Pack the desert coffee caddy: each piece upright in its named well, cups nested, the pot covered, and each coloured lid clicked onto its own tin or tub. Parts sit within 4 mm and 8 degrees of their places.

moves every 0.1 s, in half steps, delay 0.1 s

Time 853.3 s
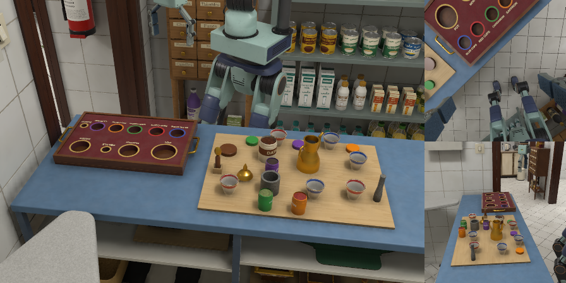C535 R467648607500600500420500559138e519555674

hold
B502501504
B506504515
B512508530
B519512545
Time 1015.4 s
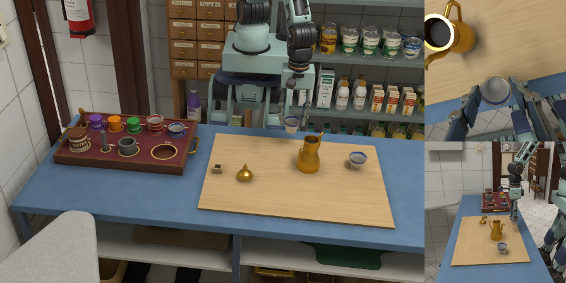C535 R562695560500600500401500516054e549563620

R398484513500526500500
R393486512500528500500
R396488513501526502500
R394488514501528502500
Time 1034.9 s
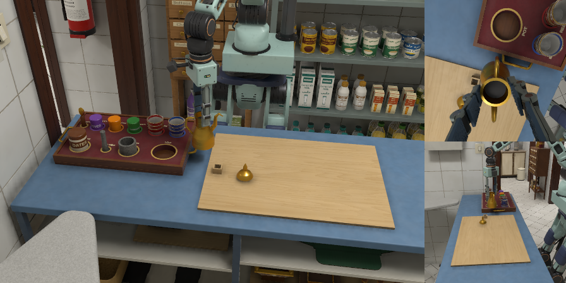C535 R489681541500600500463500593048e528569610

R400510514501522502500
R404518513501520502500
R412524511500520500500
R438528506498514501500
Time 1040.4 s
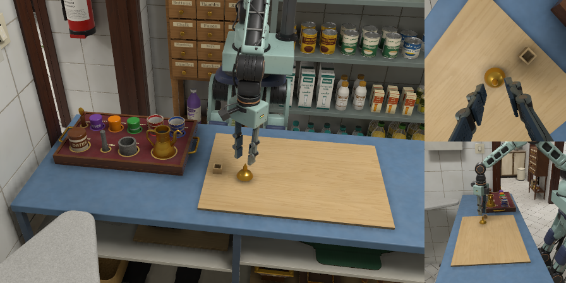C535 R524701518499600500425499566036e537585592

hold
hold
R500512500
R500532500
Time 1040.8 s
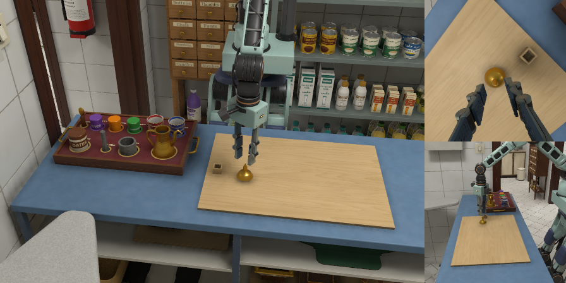C535 R524701518500600500425500566036e537585592

R500544500
R500542500
R500528500
R500512500
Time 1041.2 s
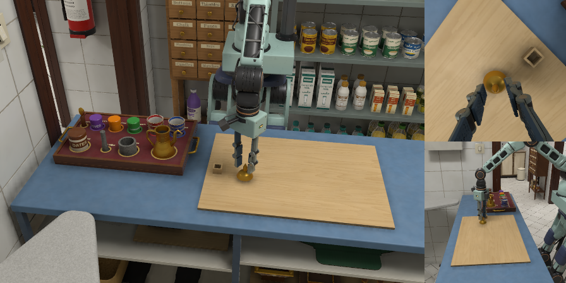C535 R524710518500600500425500566036e537589590

hold
R500500500500500500464
hold
hold
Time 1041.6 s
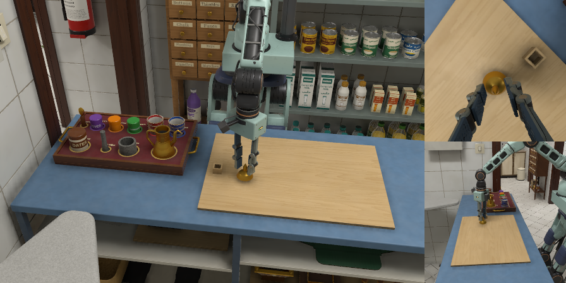C535 R524711518500600500425500566034e537589589

hold
hold
hold
hold
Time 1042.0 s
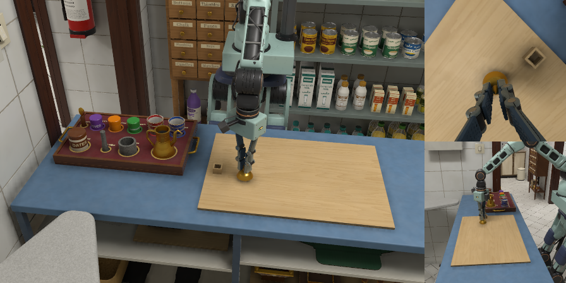C535 R524711518500600500425500566012e537589589

R494486502
R489462505
R470442512
R444430523
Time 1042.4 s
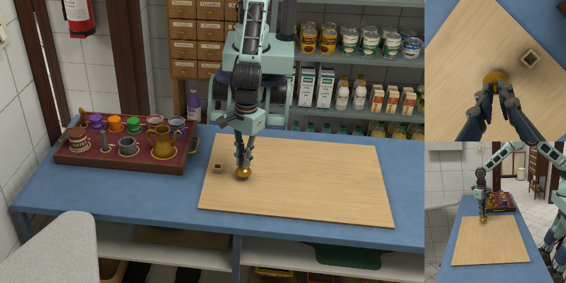C535 R523705519500600500425500566012e536587591

R426430532
R417434537
R415440537
R410446537
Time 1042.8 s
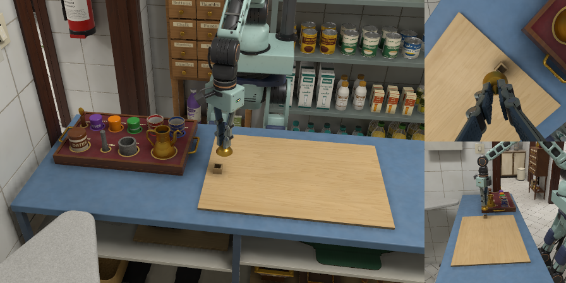C535 R506691525500600500425500566012e530579598

R408452537
R405454540
R403460541
R403464541
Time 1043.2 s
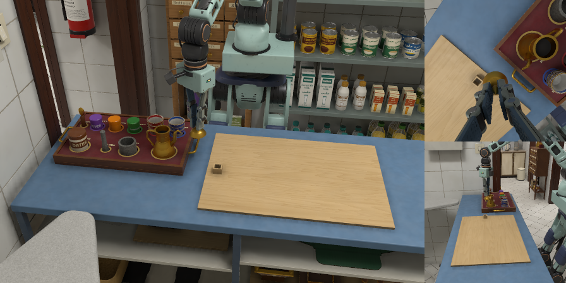C535 R486680533500600500425500566012e522574605

R401474541
R403486541
R424504533
R449520520
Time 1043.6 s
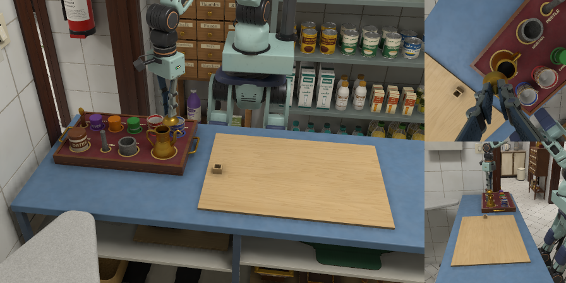C535 R468676541500600500425500566012e514573609

R477522508
R492512502
hold
hold
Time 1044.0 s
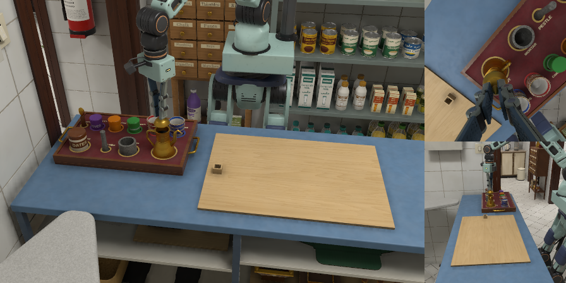C535 R461679544500600500425500566012e510575608

hold
R500502500
R500508500
R498512501
R498512499
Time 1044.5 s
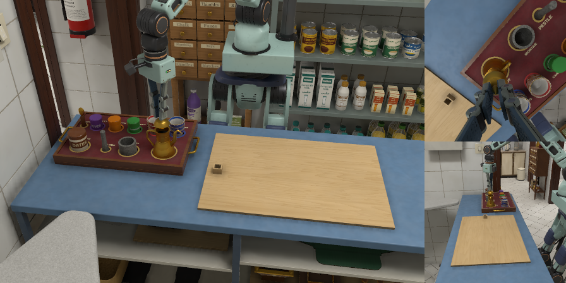C535 R461680544500600500425500566012e510575608

R498510499
R499510498
R500510500
R500512500
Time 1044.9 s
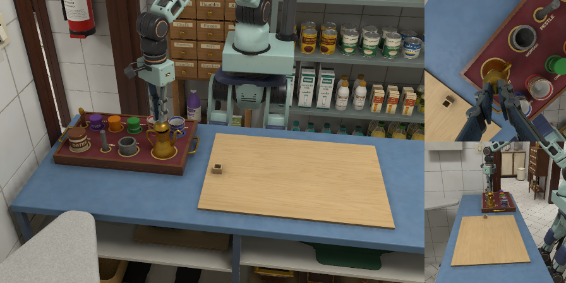C535 R460682543500600500425500566012e510576607

R500512500
R500512500
R500510500
R500508500
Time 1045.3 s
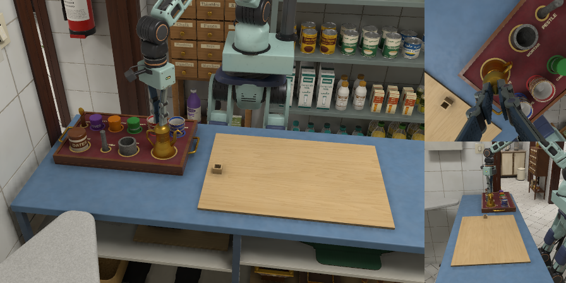C535 R460685543500600500425500566012e509577607

R500500500
hold
hold
hold
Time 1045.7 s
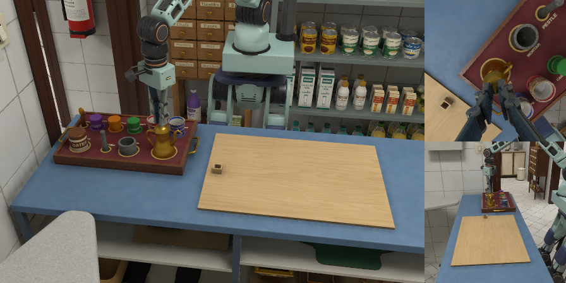C535 R460685543500600500425500566012e509577607

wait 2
R498500501500500500514
hold
R500500500
hold
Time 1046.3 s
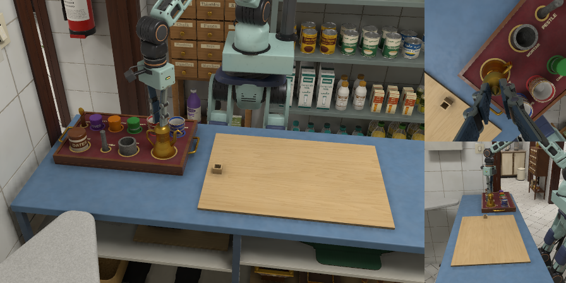C535 R460685544500600500425500566024e509577607

R502494499
R500474500
R503454503500500500540
R511436518500500500540
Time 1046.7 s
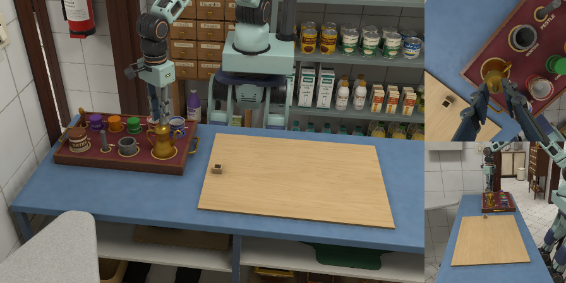C535 R460682543500600500425500566026e509576607

R524430535500500500540
R535440553500500500535
R539462560
R532480549
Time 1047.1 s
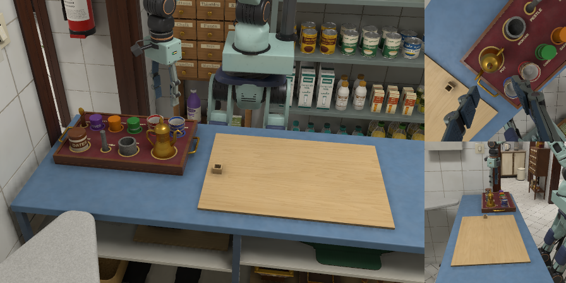C535 R465669550500600500425500566061e515568617

R521490534
R510498514
hold
hold
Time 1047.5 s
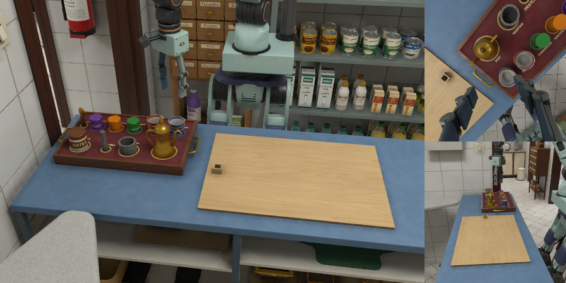C535 R470666558500600500425500566070e519563624

hold
hold
hold
hold
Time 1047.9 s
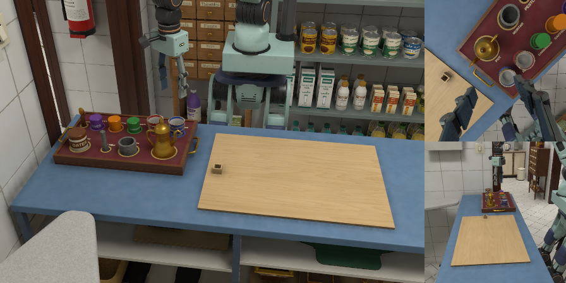C535 R470667558500600500425500566070e519563623

hold
hold
hold
hold
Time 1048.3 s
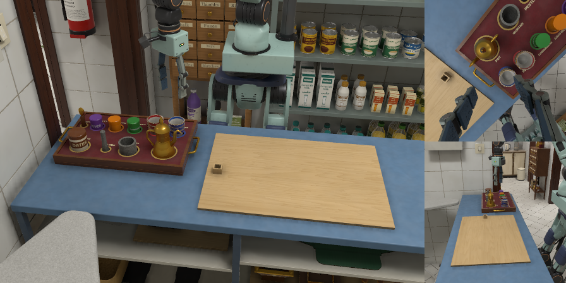C535 R470667558500600500425500566070e519563623

done
